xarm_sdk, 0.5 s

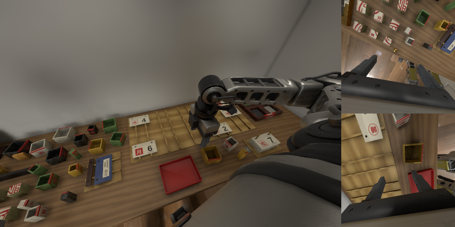R 286 -273 95, 0 0 -100, -97 23 0, 71. L 300 312 154, 0 0 -100, 0 -100 0, 110. Base. Head -31 45. Camera 110 -42 486, 60 -36 -71, -52 -86 0
right.set_servo_cartesian([286.5, -272.5, 94.7, 180.0, 0.2, -103.3])
right.set_gripper_position(551)
left.set_servo_cartesian([299.6, 311.9, 153.9, -180.0, 0.0, 0.0])
left.set_gripper_position(850)
base.move(0.0, 0.0, 0.0)
head.move(-31.1, 45.1)

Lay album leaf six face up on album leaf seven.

right.set_servo_cartesian([348.2, -154.5, 93.8, 179.9, 0.0, -103.5])
left.set_servo_cartesian([299.6, 312.1, 153.8, -180.0, 0.0, 0.0])
